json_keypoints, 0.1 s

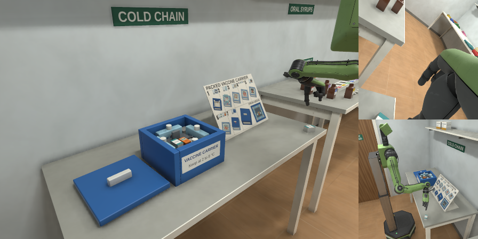R 290 -517 171, -16 -11 -98, -42 -89 17, 43, tips 15 7 125, 15 86 126, 7 44 74, -10 40 66. Base. Camera -39 723 548, 68 -62 -39, -68 -73 -4
{"arm": {"points": [309.5, -503.5, 289.1, 303.2, -488.7, 166.1, 277.2, -544.6, 176.7], "thumb": [14.9, 7.3, 124.6], "index": [15.0, 86.0, 125.7], "middle": [6.6, 43.8, 73.9], "ring": [-9.8, 40.3, 65.6]}, "base": [0.0, 0.0, 0.000]}

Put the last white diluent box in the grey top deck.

{"arm": {"points": [305.0, -509.4, 247.7, 303.5, -490.6, 125.2, 274.9, -545.3, 132.9], "thumb": [14.9, 7.4, 124.7], "index": [15.0, 86.1, 125.7], "middle": [6.6, 43.1, 73.2], "ring": [-9.8, 40.3, 65.7]}}
